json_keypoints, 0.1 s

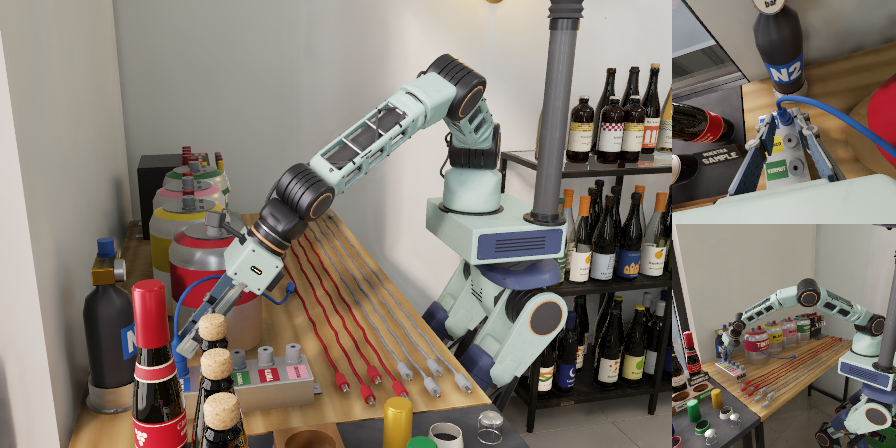R 680 422 103, 64 0 -77, 0 -100 0, 31. Base. Camera 671 1325 551, -22 -93 -29, -97 23 0
{"arm": {"points": [603.1, 422.0, 195.8, 679.5, 447.5, 103.4, 679.5, 396.9, 103.2]}, "base": [0.0, 0.0, 0.000]}

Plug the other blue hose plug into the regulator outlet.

{"arm": {"points": [577.5, 422.8, 209.9, 652.4, 446.8, 115.8, 652.8, 396.1, 116.8]}, "base": [-0.1, 0.1, 0.000]}
